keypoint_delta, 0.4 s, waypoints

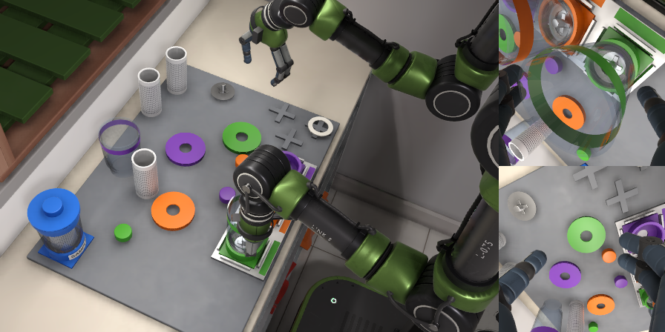R 108 899 951, 0 100 0, 75 0 -66, 72, tips 0 -45 145, 12 44 146, -12 44 147. L 83 980 594, -2 87 49, 3 49 -87, 113, tips 0 66 145, 12 -65 146, -12 -65 147. Base. Camera 1918, 7 80 60, 100 -9 0

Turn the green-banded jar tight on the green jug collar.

R500500500496500504503500498t500500500i500500500m500501500 L550500531493497501308501381t500501500i500500500m500500500 B500500500
